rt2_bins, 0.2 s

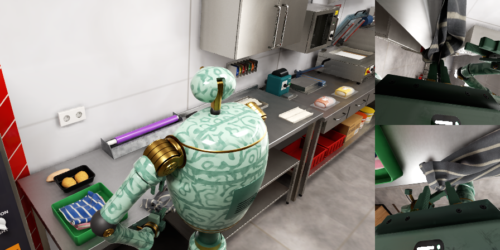R 284 79 100, 0 18 -98, 2 -98 -18, 39. L 217 88 18, 45 -89 -8, 3 -8 100, 4. Base. Camera -669 768 1105, 64 -59 -48, -67 -75 3

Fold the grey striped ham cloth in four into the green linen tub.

0 139 132 130 118 127 133 158 128 128 128 128 128 128 241 128 128 128
